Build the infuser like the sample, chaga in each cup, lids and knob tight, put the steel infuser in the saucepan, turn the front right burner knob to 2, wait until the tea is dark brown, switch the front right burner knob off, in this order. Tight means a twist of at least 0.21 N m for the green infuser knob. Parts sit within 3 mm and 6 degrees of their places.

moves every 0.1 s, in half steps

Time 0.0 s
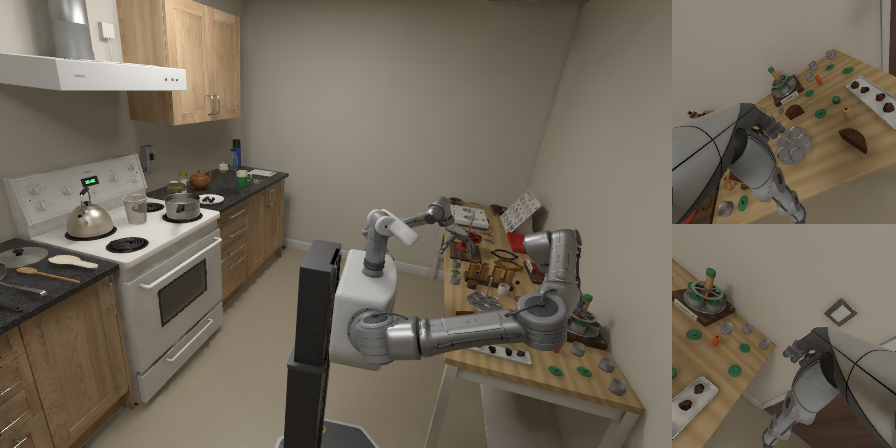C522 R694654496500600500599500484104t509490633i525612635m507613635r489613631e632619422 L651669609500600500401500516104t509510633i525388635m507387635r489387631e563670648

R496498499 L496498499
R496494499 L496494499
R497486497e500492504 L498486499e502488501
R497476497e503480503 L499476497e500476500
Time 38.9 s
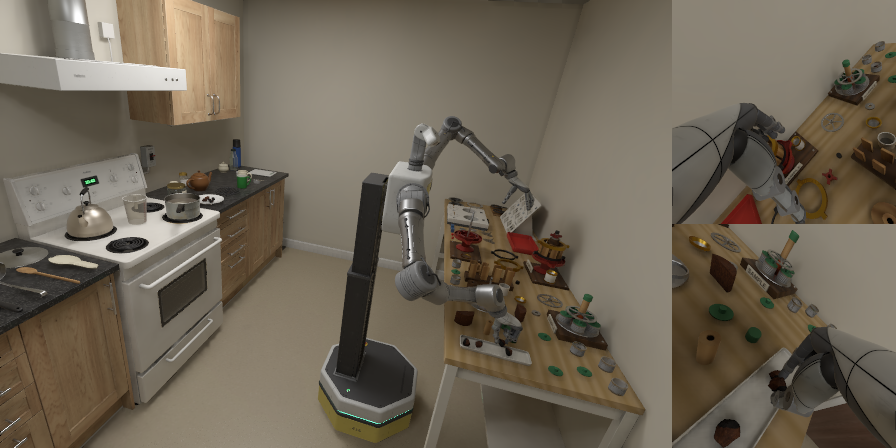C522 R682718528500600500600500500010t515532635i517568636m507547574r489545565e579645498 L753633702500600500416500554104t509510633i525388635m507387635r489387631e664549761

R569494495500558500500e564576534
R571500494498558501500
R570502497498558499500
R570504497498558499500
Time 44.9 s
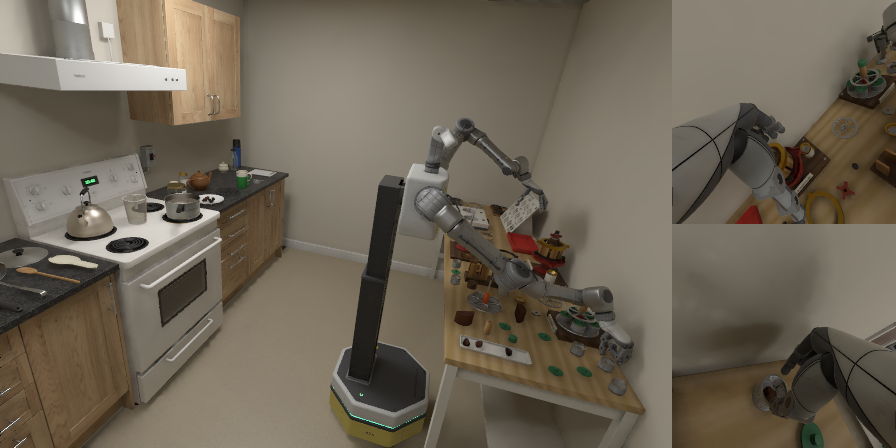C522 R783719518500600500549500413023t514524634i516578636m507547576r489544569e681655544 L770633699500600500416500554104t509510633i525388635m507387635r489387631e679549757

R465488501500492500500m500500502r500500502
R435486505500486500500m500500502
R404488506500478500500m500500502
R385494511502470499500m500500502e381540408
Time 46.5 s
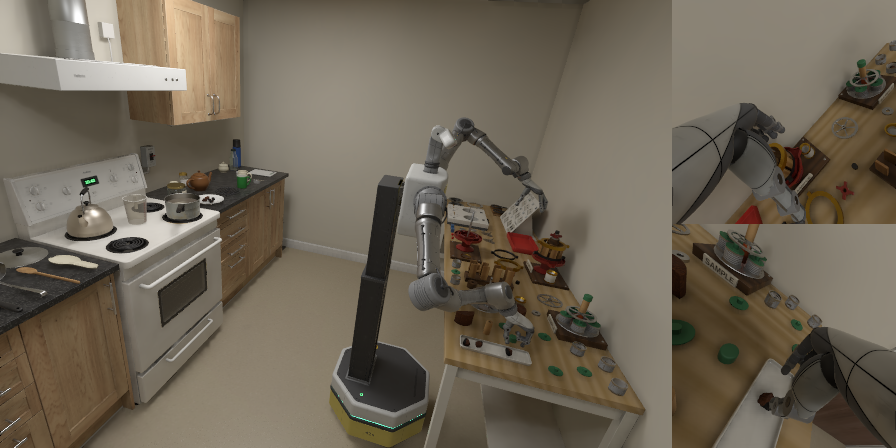C522 R693719528501600500597499477023t514524634i516578636m507547580r489544571e590651497 L769633698500600500416500554104t509510633i525388635m507387635r489387631e679549756

R468514505
hold
hold
R498498501
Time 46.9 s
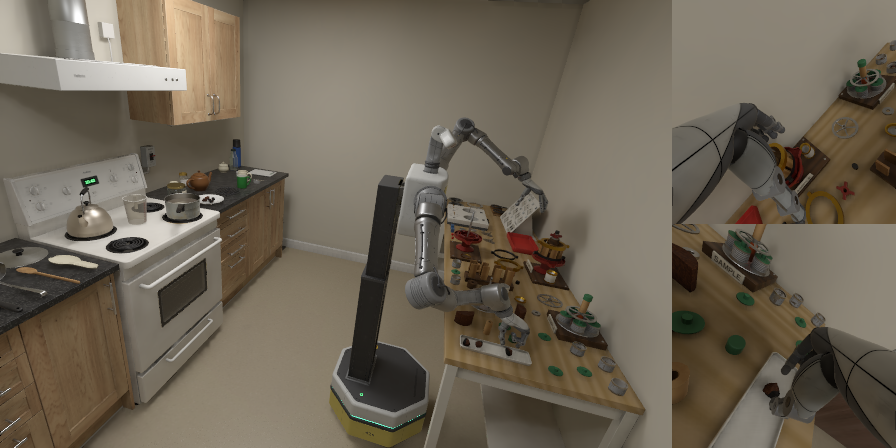C522 R691721528500600500598499479023t514524634i516578636m507547580r489544571e587651497 L770633698500600500416500554104t509510633i525388635m507387635r489387631e680549756

hold
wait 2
R498498501
hold
hold
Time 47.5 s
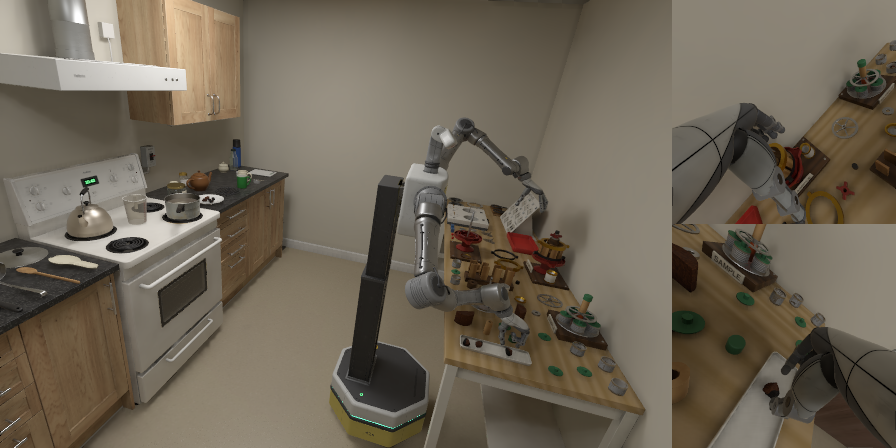C522 R691720528500600500598500479023t514524634i516578636m507547580r489544571e587650497 L770633698500600500416500554104t509510633i525388635m507387635r489387631e680549756

R501514498t500503500i500494499
R502530493502500499500t501504500i500493499
R501532496t501504500
R499524498t500503500i500496500
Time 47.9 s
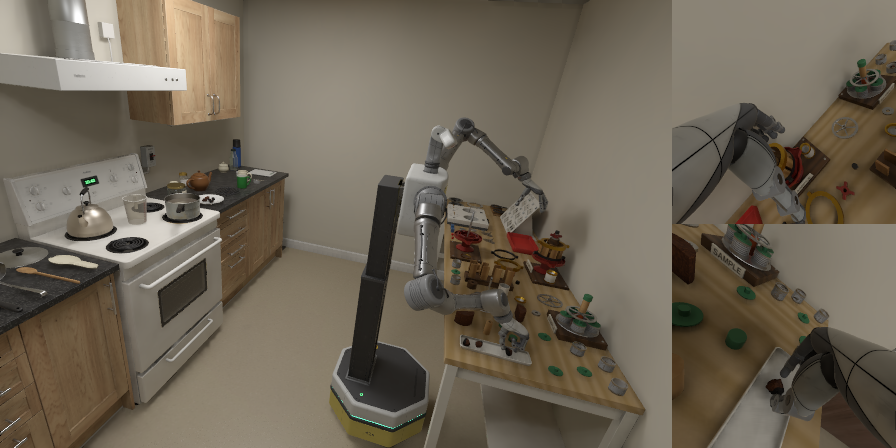C522 R691726527500600501598500479016t515528634i516572635m507547580r489544571e587653498 L770633698500600500416500554104t509510633i525388635m507387635r489387631e680549756

R498512501t500503500i500496500
R499504502t500503500i500496500
Rt500504500i500496500
R498498501i500496500
Rt500502499i500498499
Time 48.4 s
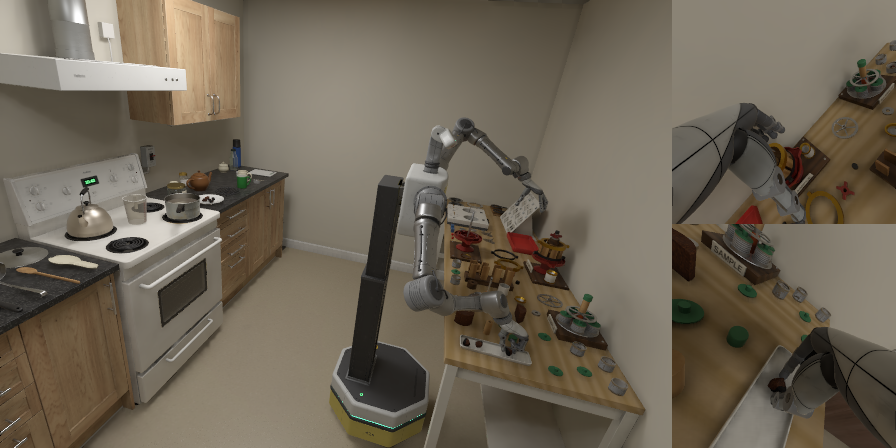C522 R691727527501600501598500479011t515531634i516569636m507547580r489544571e587655499 L770633698500600500416500554104t509510633i525388635m507387635r489387631e680549756

Rt500503499i501496499m500500497r500500498
Rt501505499i501495499r500500497
Rt500505499m500500496r500500497
Rm500500497r500500497
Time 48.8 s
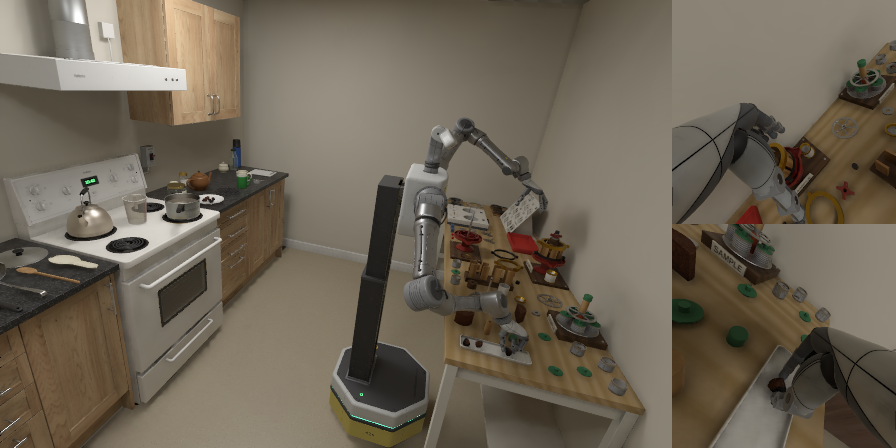C522 R691727527501600501598500479011t515531634i517568636m507547577r489544568e587655499 L770633698500600500416500554104t509510633i525388635m507387635r489387631e680549756

hold
R498492501
R502484499
R516470491m500500498r500501499
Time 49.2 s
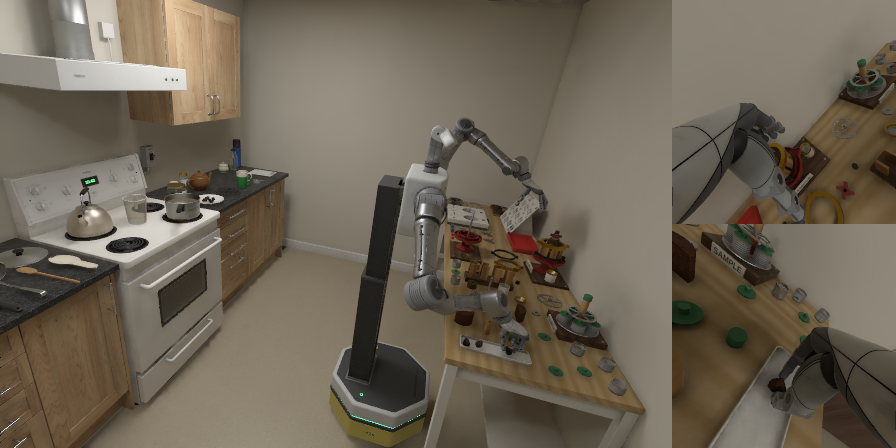C522 R691726527501600500598500479011t515531634i517568636m507547575r489544566e587654498 L770633698500600500416500554104t509510633i525388635m507387635r489387631e680549756

R537458484
R568462469
R596474457501502502500
R607484452e596498494
